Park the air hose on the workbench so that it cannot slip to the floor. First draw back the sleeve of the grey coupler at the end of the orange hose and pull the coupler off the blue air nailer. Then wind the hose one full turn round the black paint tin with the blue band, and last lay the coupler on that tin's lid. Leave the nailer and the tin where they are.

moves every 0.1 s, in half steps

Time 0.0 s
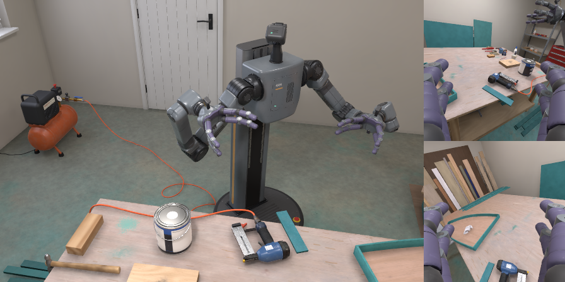C533 R517681543563511423424527441151t522413676i522587676m478587676r478413676e475765647 L652724603431509429428487568151t522588676i522412676m478412676r478588676e686770742

hold
Le510492505
Le524478515
Le532468521
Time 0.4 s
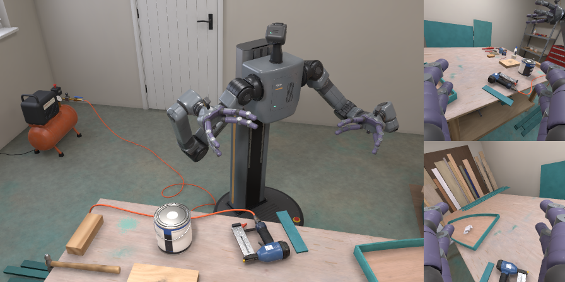C533 R517681543563511423424527441151t522413676i522587676m478587676r478413676e474765647 L652724603430509429428487568151t522588676i522412676m478412676r478588676e688768743

Le532466521
Le530466519
Le529464518
Le527464518
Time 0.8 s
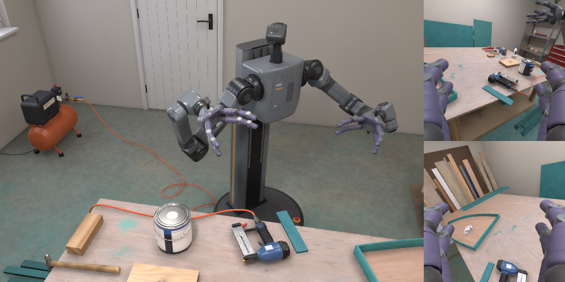C533 R517681543563511423424527441151t522413676i522587676m478587676r478413676e475765647 L652724603430510429428487568151t522588676i522412676m478412676r478588676e696760747

Le526466514
R503506503t500506500i500494500m500494500r500506500 L494502496t500495500i500505500m500505500r500495500e522470508
R509530508503500501500t500512500i500488500m500488500r500512500 L480508484501500497500
R516556509503500503500t500511500i500489500m500489500r500511500 L460514469503498495500t500496500i500505500m500505500r500495500
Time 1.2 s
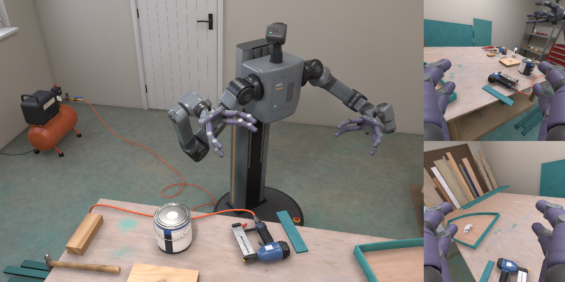C533 R518684544563512423424527441141t522419676i522580676m478580676r478420676e476767649 L650724601430510429428488568147t522583676i522417676m478417676r478583676e700754748

R522580514505500503500t500508499i500489499m500489499r500511499 L442518454504498494500t500497500i500505500m500505500r500496500
R525592519506500504500t500506500i500489500m500489500r500511500 L434522448506498492500t500497500i500505500m500505500r500495500
R528596520506500504500t500505500i500489500m500489500r500511500 L431524445508496491500t500497500i500504500m500504500r500496500
R528596520506500504500t500506500i500488500m500488500r500512500 L431524445508496491500t500497500i500504500m500504500r500496500
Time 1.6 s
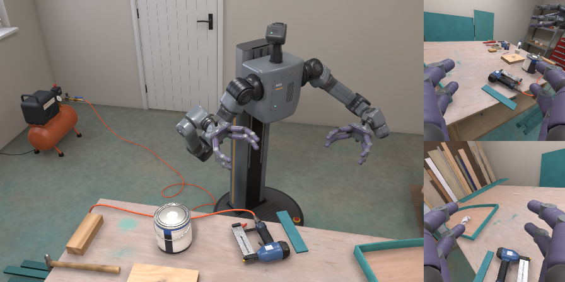C533 R524706548562517424423527443114t522430676i522564676m478564676r478436676e483776663 L634730588433518428426489566136t522579676i522423676m478423676r478577676e700754736

R528596520508500506500t500507500i500489500m500489500r500511500 L431524445506498492500t500497500i500504500m500504500r500496500
R528598520511500507500t500508500i500488500m500488500r500512500 L430526443506496492500t500497500i500504500m500504500r500496500
R527596523513500508500t500509500i500488500m500488500r500512500 L428526444508496491500t500497500i500504500m500504500r500496500
R525594523516502511500t500509500i500488500m500488500r500512500e515506558 L428524444508498491500t500496500i500504500m500504500r500496500
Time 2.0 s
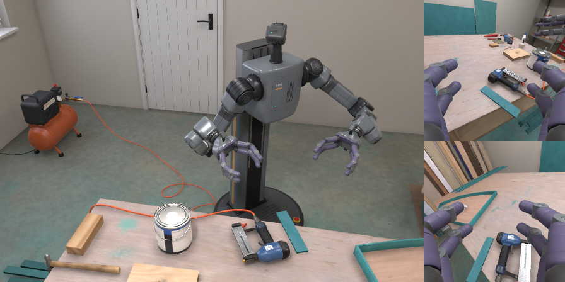C533 R530725552561525424421527445092t522440676i522551676m478551676r478449676e490781679 L620736577435525428424490565128t522575676i522428676m478428676r478573676e699752719

R525592523522502516500t500509500i500488500m500488500r500512500e498496545 L430524443506498492500t500496500i500504500m500504500r500496500
R523586524525502519500t500509500i500488500m500488500r500512500e477484531 L430526443506496492500t500497500i500504500m500504500r500496500
R518572521529502522500t500510500i500488500m500488500r500512500e464478512 L431528445508496491500t500497500i500504500m500504500r500496500
R513562521530502521500t500512500i500488500m500488500r500512500e455474492 L431530445507496489500t500497500i500504500m500504500r500496500
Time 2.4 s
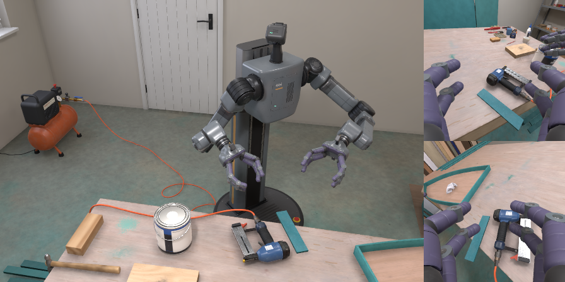C533 R535747558553549431415525453062t522454676i522535676m478535676r478465676e487779687 L603742563439533428423492563117t522570676i522433676m478433676r478567676e694749702

R513554519530502521500t500512500i500495500m500495500r500505500e451472479 L431532445505496490500t500496500i500504500m500504500r500496500
R512552517531502523500t500512500i500496500m500496500r500504500e451472468 L431534445506498492500t500496500i500505500m500505500r500495500
R512550517530502521500t500508500e454470458 L433536446506498492500t500496500i500505500m500505500r500495500
R512550517530504521500t500510497i500481495m500481495r500519495e457470455 L435540446506496492500t500497500i500505500m500505500r500495500
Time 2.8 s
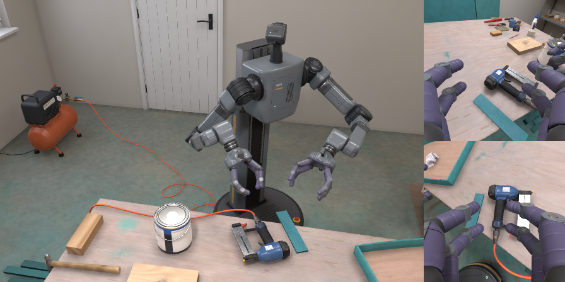C533 R537760562541572444411520460042t522468676i522529676m478529676r478471676e477773681 L588751551442540429421495561107t522565676i522439676m478439676r478562676e684746687

R512550517529504522500t500504500i500499500m500499500r500501500e460470450 L436542448506496492500t500497500i500505500m500505500r500495500
R512550517529502522500t500502501e464470444 L435544450506496494500t500496500i500505500m500505500r500495500
R512552517530502521500e471470440 L437548450506496494500t500496500i500505500m500505500r500495500
R514550516530502521500 L436548448506496492500t500496500i500505500m500505500r500495500
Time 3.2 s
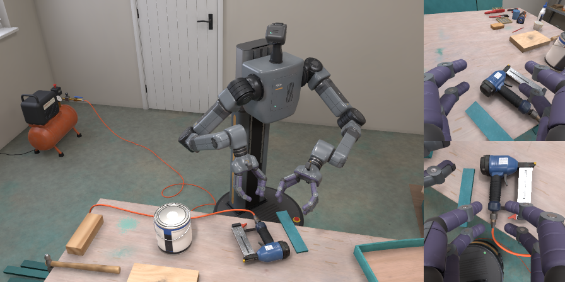C533 R539770566528586458407514466037t522471676i522527676m478527676r478473676e469767670 L575760541445545429420496560098t522561676i522444676m478444676r478556676e671745674

R514552516530502521500 L437548450506498492500t500496500i500505500m500505500r500495500
R513552514529504522500 L437548452506498492500t500496500i500505500m500505500r500495500
R514550516529504522500e469440426 L439548451506496492500t500496500i500505500m500505500r500495500
R514548516527502518500e462418424 L442544454504496494500t500496500i500505500m500505500r500495500
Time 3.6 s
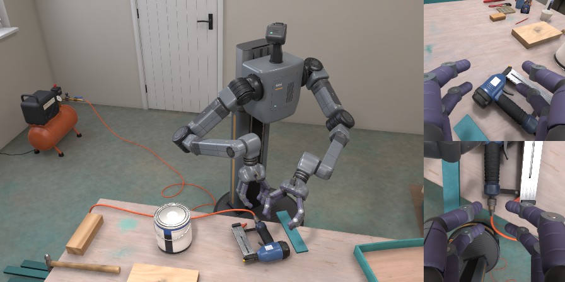C533 R542784571509598481404504471038t522471676i522528676m478528676r478472676e463756654 L560772529450552431419499558085t522555676i522450676m478450676r478550676e653741664

R509542514524502515500e473428433 L451538462504496494500t500496500i500505500m500505500r500495500
R508530510516502511500e492458452 L463528472t500495500i500505500m500505500r500495500
R506512504508500506500e501484477 L483512487501498497500t500495500i500505500m500505500r500495500
Re501498496 L497502497t500495500i500505500m500505500r500495500
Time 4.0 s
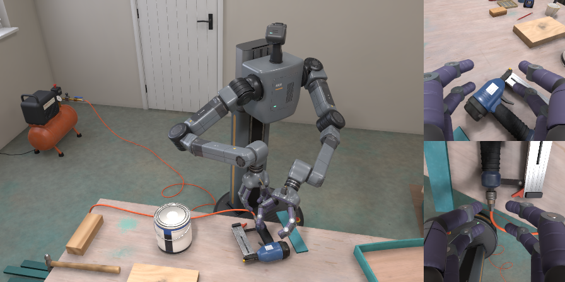C533 R542790572502600492404499472038t522471676i522528676m478528676r478472676e460746643 L553777523452555431418500557074t522549676i522456676m478456676r478544676e640738660

R501498502 Lt500495500i500505500m500505500r500495500
Lt500495500i500505500m500505500r500495500
Lt500495500i500505500m500505500r500495500
Lt500495500i500505500m500505500r500495500
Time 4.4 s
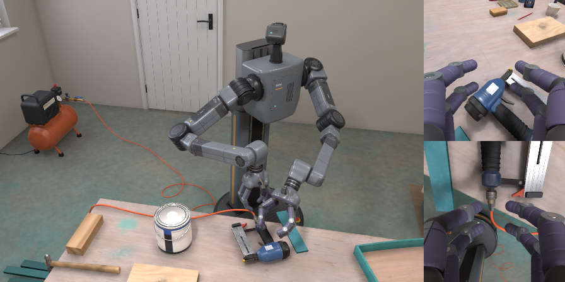C533 R542790573502600492404500472038t522471676i522528676m478528676r478472676e460746644 L553777523452555431418500557061t522543676i522462676m478462676r478538676e640738660

L501500502t500495500i500505500m500505500r500495500
Lt500495500i500505500m500505500r500495500
Lt500495500i500505500m500505500r500495500
Lt500494500i500505500m500505500r500495500
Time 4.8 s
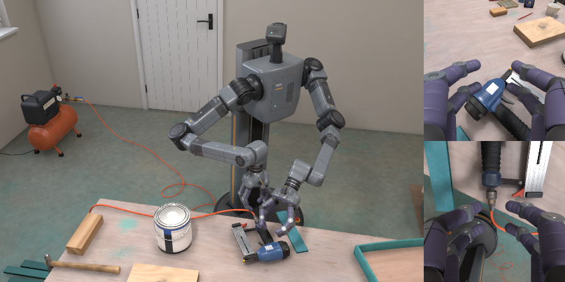C533 R542789573502600492404500472038t522471676i522528676m478528676r478472676e460746644 L553777524452555431418500557049t522536676i522468676m478468676r478532676e640738660

Lt500494500i500505500m500505500r500495500
Lt500494500i500505500m500505500r500495500
Lt500494500i500505500m500505500r500495500
Lt500494500i500505500m500505500r500495500
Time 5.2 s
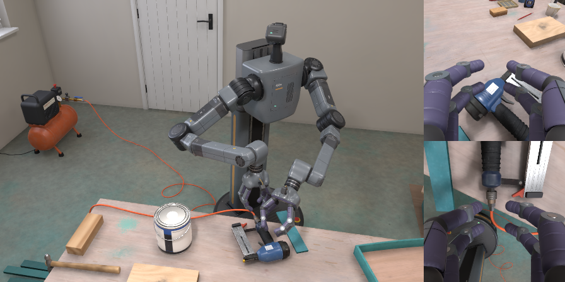C533 R542789573502600492404500472038t522471676i522528676m478528676r478472676e460746644 L553777524452555431418500557035t522528676i522474676m478474676r478526676e640738660

Lt500494500i500505500m500505500r500495500
Lt500494500i500505500m500505500r500495500
Lt500494500i500505500m500505500r500495500
Lt500494500i500505500m500505500r500495500
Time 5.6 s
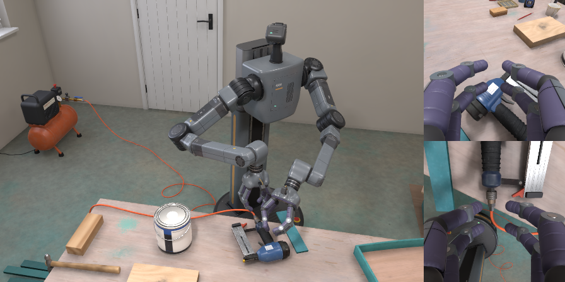C533 R542789573502600492404500472038t522471676i522528676m478528676r478472676e460746644 L553777524452555431418500557023t522521676i522479676m478479676r478521676e640738660

Lt500494500i500505500m500505500r500495500
Lt500494500i500505500m500505500r500495500
Lt500494500i500505500m500505500r500495500
Lt500494500i500505500m500505500r500495500
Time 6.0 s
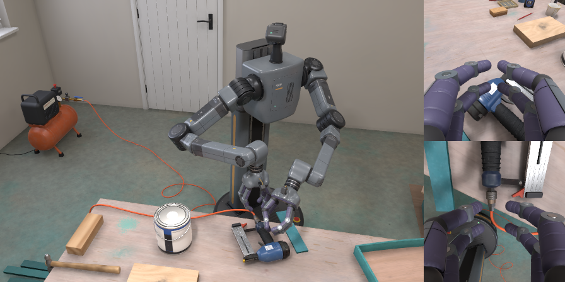C533 R542789573502600492404500472038t522471676i522528676m478528676r478472676e460746644 L553777524452555431418500557007t522513676i522486676m478486676r478514676e640738660

Lt500494500i500506500m500506500r500494500
Lt500494500i500506500m500506500r500494500
Li500506500m500506500r500494500
Lt500494497i500509496m500509496r500491496e507486496
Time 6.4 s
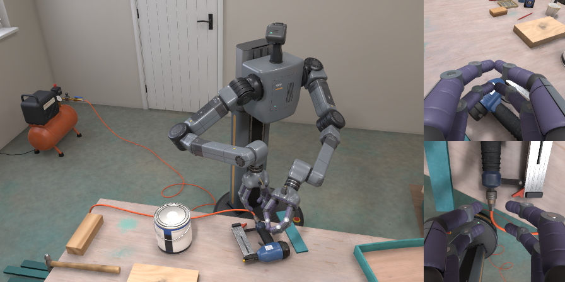C533 R542789573502600492404500472038t522471676i522528676m478528676r478472676e460746644 L553777524452555431418500557000t522507677i522491677m478492677r478508677e640738660

Lt500493497i500510496m500509496r500491496e511474490
Lt500496499i500506498m500505498r500495498e511470490
Lt500496498m500505498r500495498e509472490
L500498500t500496498i500506497e508472491
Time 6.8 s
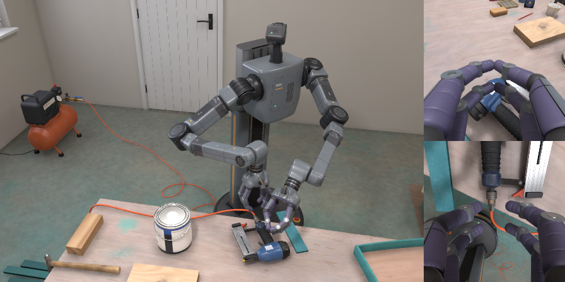C533 R542790573502600492404500472038t522471676i522528676m478528676r478472676e460746644 L553777524452555431418500557000t522507676i522491677m478492676r478508676e643732658

Lt500497498i500505497m500504498r500496498e506472492
R502502499 L500502500500502500500i500505497m500505498r500495498e504474492
R505516496500502500500 L501514497i500505498
R508534493500504500500 L503524495498504501500
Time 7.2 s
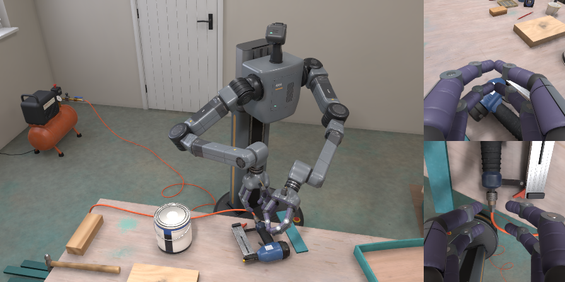C533 R543792572502600492404500473038t522471676i522528676m478528676r478472676e460746643 L553779523451555432419500558000t522507676i522491676m478492676r478508676e643728656

R510552492500504500500 L503538495498506501500m500504498r500496498
R511560490500504500500 L504544492498506501500
R509556490 L500538494499506503500
R506548494499502498500 L499530496499504503500i500505498
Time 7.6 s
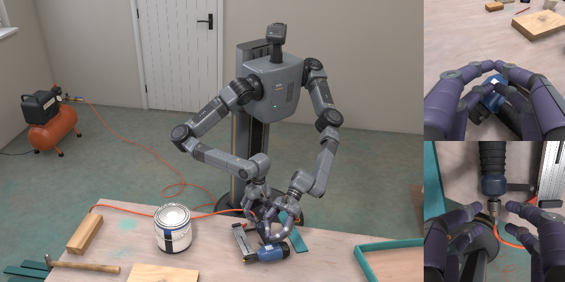C533 R545803570502600492403500475038t522471676i522528676m478528676r478472676e462747642 L553787522448554434421500562000t522507676i522491676m478492676r478508676e638736658

R501534497 L501522497498502501500
R501520502 L499514498498502501500t500497498
R501510502e503508508 L500506500500502500500
Li500504498
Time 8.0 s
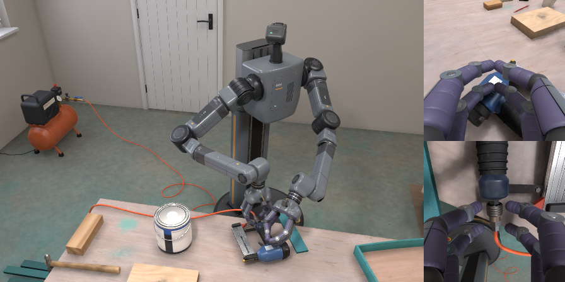C533 R545809570502600492403500476038t522471676i522528676m478528676r478472676e462749643 L553790521446553434422500563000t522507676i522491676m478492676r478508676e634739659

Lt500498499
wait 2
Lm500503498r500497498
Rt500523497i500487499m500493500r500507500
Rt500526495i500481495
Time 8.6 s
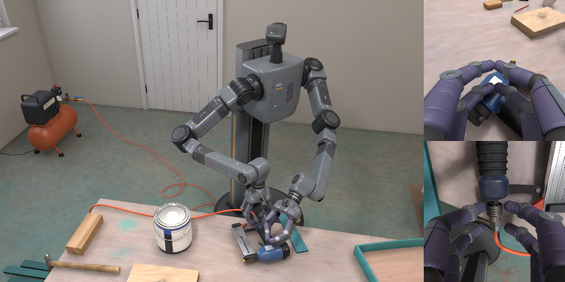C533 R545809570503600492403500476024t522481676i522524676m478525676r478475676e462749643 L553790521447553434422500563000t522507676i522492676m478492675r478508675e634739659

Rt500526493i500481494
Rt500531487i500480493
Rt500530486i500478493
Rt500527487i500475492m500498500
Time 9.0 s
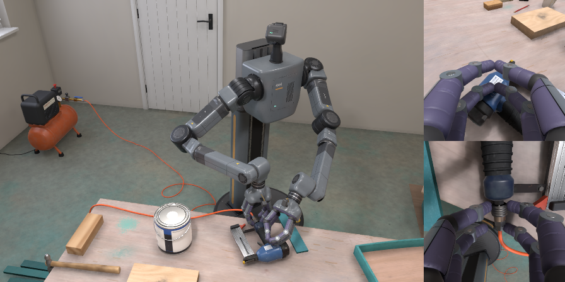C533 R546809570503600492403500475022t522488676i522530678m478525677r478478676e462749643 L554790521447553434422500563000t522507676i522492676m478492675r478508675e634739659

Rt500524488i500472490m500494498
Rm500490497
Rm500487496
hold
Li500503499
Rm500496499 Lt500498499
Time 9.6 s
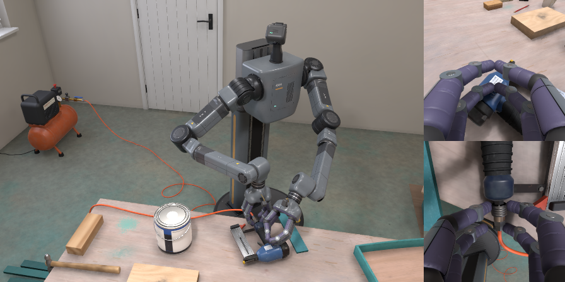C533 R546809570502600492403500475022t522488676i522529677m478523677r478479676e462749643 L553790521447553434422500563000t522507676i522491676m478492675r478508675e634739659

Rm500494498
Rm500492497
Rm500490496 Le505490496
Rm500488496 Le508482493
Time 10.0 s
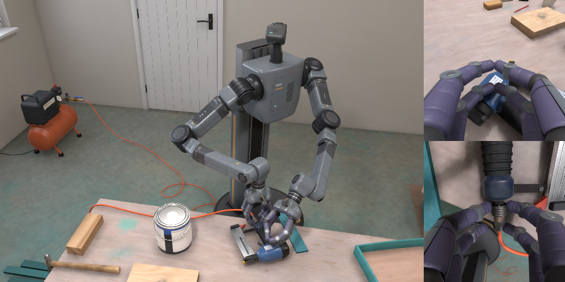C533 R546809570503600492403500475022t522488676i522529677m478523676r478479676e462749643 L553790522446553434422500563000t522508676i522491676m478492675r478508675e635738659

Rm500486495
Le506484494
L500500500
Le504482494
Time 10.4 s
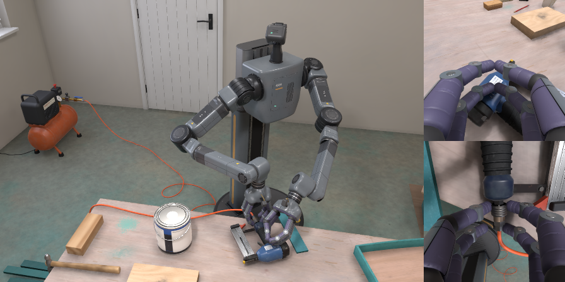C533 R546809570503600491403500475022t522488676i522529677m478523676r478479676e462749643 L553790521447553434422500563000t522508676i522491676m478492675r478508675e636734658

L500504500
L500512500
L500520500
R498500501 L500518500
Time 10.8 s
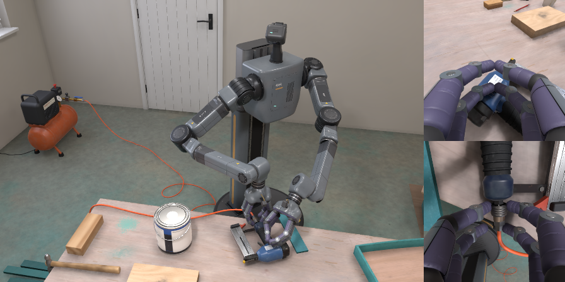C533 R546809570502600491403500475022t522488676i522529677m478522676r478479676e462749643 L554792521447553434422500563000t522508676i522491676m478493674r478508675e635734658

R496502508 L498520501
R496502512 Lm500502500r500497499
R496502518
R494502521
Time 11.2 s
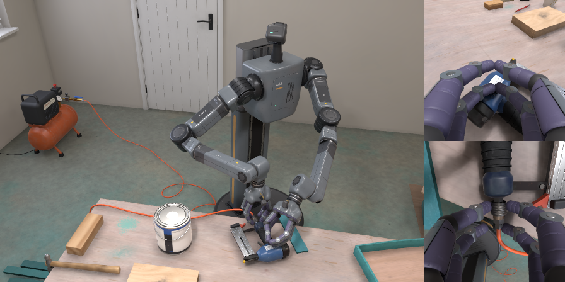C533 R545809571502600491403500475022t522488676i522529677m478521675r478479676e462748645 L554792521447552434422500563000t522508676i522491676m478494673r478509675e635735658

R496504518 L499518503m500500501
hold
Rm500504502
Rm500507503 Lr500497499
Rm500508504
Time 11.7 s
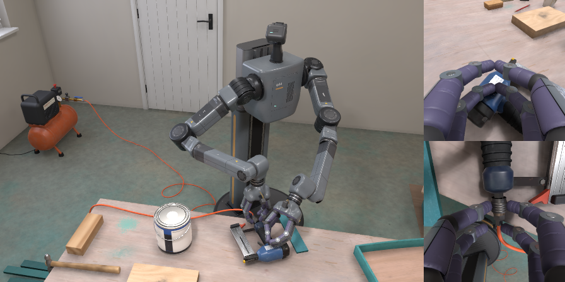C533 R545808573502600490403500475021t523488676i522529677m478520675r478479676e461748646 L554792521447553434422500563000t522508676i522491676m478494673r478509675e635735658

R496504508m500485497r500516496
Ri500471490
Rm500482494r500515496
Rm500480492 Lm500499501r500498499
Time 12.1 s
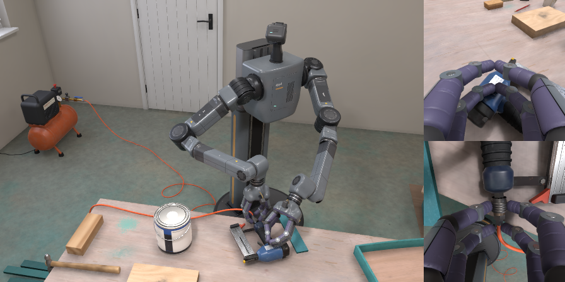C533 R544808573502600490403500475021t523489676i522529677m478520678r478493672e461748646 L554792521447553434422500563000t522508676i522491676m478494673r478509675e635735658

L498518501
Rm500482493
Lm500499501
hold
Lr500498499
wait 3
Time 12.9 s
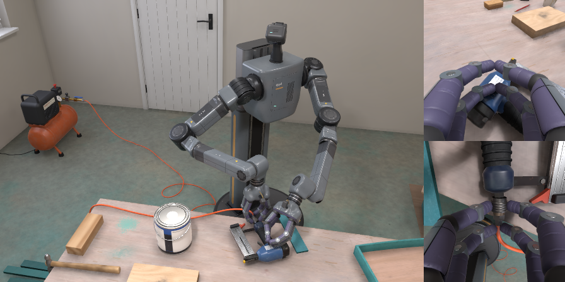C533 R544808573502600490403500475021t523489676i522529677m478518677r478496672e461748646 L554792521447553434422500563000t522508676i522491676m478494673r478510675e635735658

Le500500500
Lm500498501
Le497498499
R503506508502512506500 L499520503
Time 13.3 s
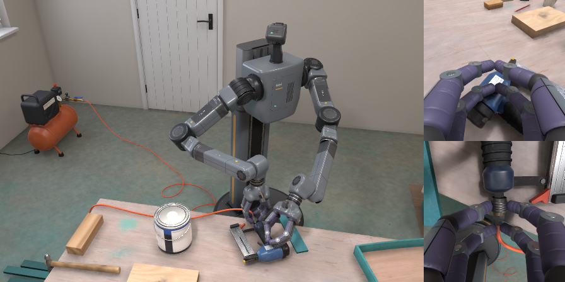C533 R544808573502600490403500475021t523489676i522529677m478518677r478496672e461749646 L554792521447553434422500563000t522508676i522491676m478494672r478510675e635733657

R506508511499526511500 L499524503
R505506509502526506500 L499526503
R501506508504520494500
R496504508506508485500
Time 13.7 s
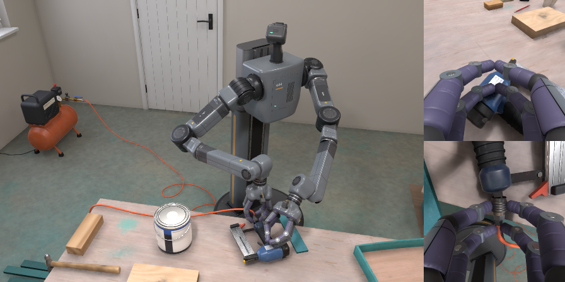C533 R546808573499599489401498490021t523489676i522529677m478519677r478496672e462750645 L554792521446552434422500563000t522508676i522491676m478493672r478509674e635733657

R492504509507496483500
R491504510508486485500e494512538
R489506510505476490500
R489508510503470497500m500486494
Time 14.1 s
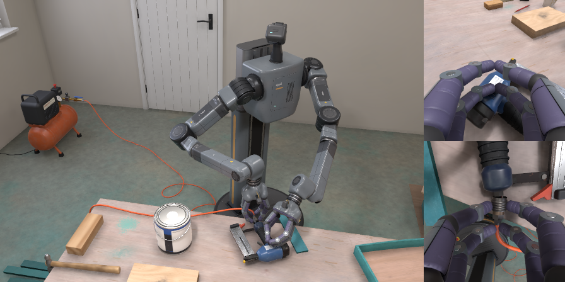C533 R544808574511599492403509478020t523489676i522529677m478516677r478494673e460751652 L554792521446552434422500563000t522508676i522491676m478493672r478509674e635733657

R490508508503470503500
R492508509501476510500m501488495
R495510510499484515500t499522489i500471490m501489495
R499510509498496518500
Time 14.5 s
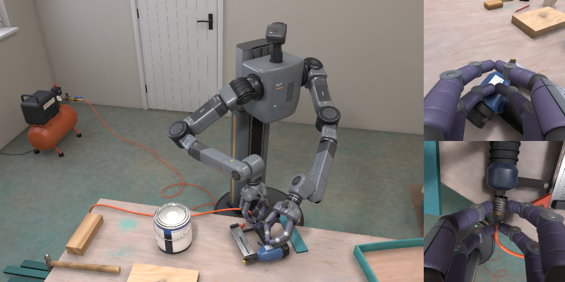C533 R543808574506599490408502461020t523490675i522530677m478516677r478493673e459747649 L554792521446552434422500563000t522508676i522491676m478493672r478509674e635733657

R501510510500508519500
R505510509501518516500
R507510508500528513500e515508476
R506512506501532504500m500487495
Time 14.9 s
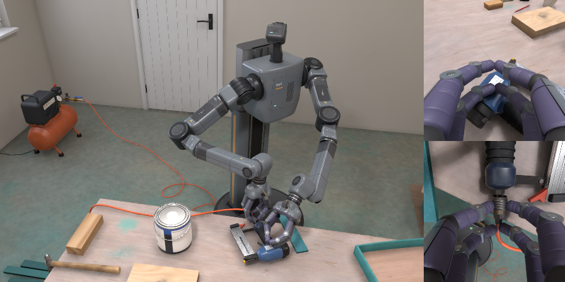C533 R544808574494599487404490473018t523491675i522529677m478516677r478496672e461745643 L554792521446552434422500563000t522508676i522491676m478493672r478509674e635733657

R506512504505532496500m500486494
R501510504507528489500
R499510503508520485500
R495510504507506483500t500518491
